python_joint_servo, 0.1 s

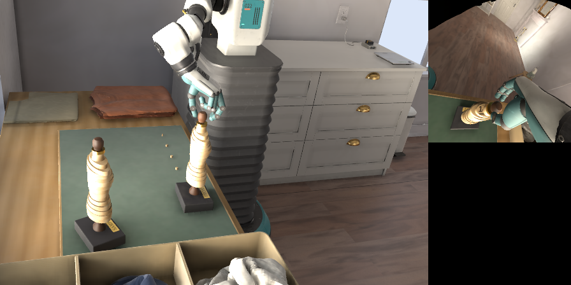R joints 61 24 64 54 -112 -61, 588 -330 307, 0 0 -100, 37 93 0, 32, tips 15 23 124, 24 70 125, 7 70 125, -10 40 66, -22 39 59. Torso joints 382. Base. Camera 1643 -699 822, -82 32 -47, 30 95 11
arm.servo_j([1.059, 0.413, 1.123, 0.946, -1.958, -1.058])
arm.gripper.move(0.032)
arm.move_thumb(0.015, 0.023, 0.124)
arm.move_index(0.024, 0.070, 0.125)
arm.move_middle(0.007, 0.070, 0.125)
arm.move_ring(-0.010, 0.040, 0.066)
arm.move_little(-0.022, 0.039, 0.059)
torso.move(0.382)
base.move(0.000, 0.000, 0.000)

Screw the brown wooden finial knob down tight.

arm.servo_j([1.059, 0.413, 1.122, 0.943, -1.956, -1.055])
arm.gripper.move(0.030)
arm.move_thumb(0.015, 0.025, 0.124)
arm.move_index(0.024, 0.067, 0.125)
arm.move_middle(0.007, 0.068, 0.125)
arm.move_ring(-0.010, 0.040, 0.065)
arm.move_little(-0.021, 0.039, 0.059)
